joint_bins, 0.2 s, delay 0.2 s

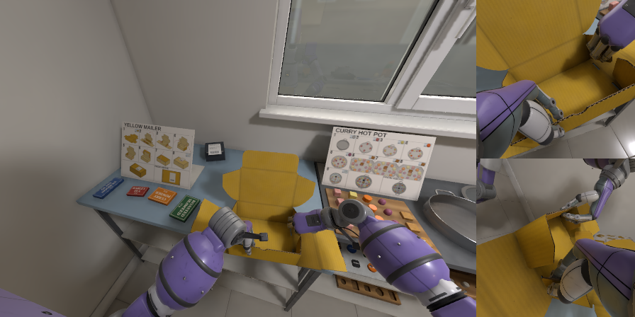R joints 51 33 -43 78 83 -63 -99, 503 -121 819, 38 12 -92, -30 95 0, 0, tips 16 38 124, 22 50 126, 5 51 124, -13 51 122. L joints 24 12 -29 115 8 -90 44, 383 43 834, -25 -23 -94, -96 -8 27, 0, tips 15 -37 124, 26 -49 124, 4 -51 124, -13 -51 121. Torso joints 489. Base. Camera 139 21 1395, 78 19 -60, 24 -97 0

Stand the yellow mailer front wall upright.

115 132 132 140 123 147 123 0 128 128 128 128 128 128 128 128 128 128 128 128 128 128 128 128 128 128 128 0 128 128 128 128 128 128 128 128 128 128 128 128 128 128 128 128
